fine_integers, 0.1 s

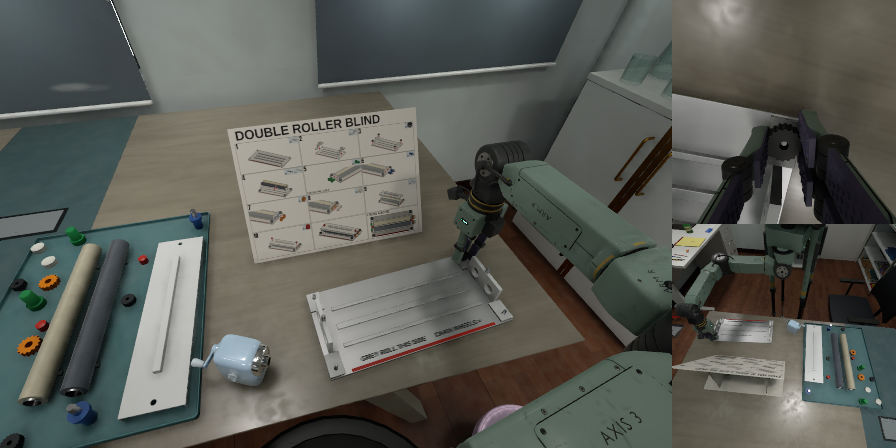R 722 -273 780, 0 0 -100, 52 -86 0, 22. Base. Head 2 45. Camera 238 3 1343, 71 2 -70, 3 -100 0
72161,-27287,77995,-30268,-8398,3,2150,0,0,0,313,7801

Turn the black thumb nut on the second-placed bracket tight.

72189,-27291,78003,-31381,-1374,2,3168,-7,-3,-2,335,7812
